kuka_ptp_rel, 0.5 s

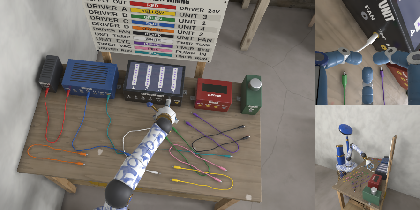R joints 16 23 -6 89 25 32 26, 666 -173 95, 62 -3 -78, 34 -89 31, 20, tips 0 -18 132, 16 9 133, -15 9 133. Torso joints 368. Base. Camera 62 -193 1478, 41 5 -91, 12 -99 0

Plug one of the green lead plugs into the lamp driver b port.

PTP_REL {A1 10.01, A2 6.95, A3 4.39, A4 -11.94, A5 -1.10, A6 21.78, A7 -19.81}
GRIP(27.2)
SET_thumb({thumb_x 0.0, thumb_y -3.8, thumb_z -0.1})
SET_index({index_x 2.8, index_y 1.3, index_z -0.3})
SET_middle({middle_x -2.8, middle_y 1.8, middle_z -0.2})
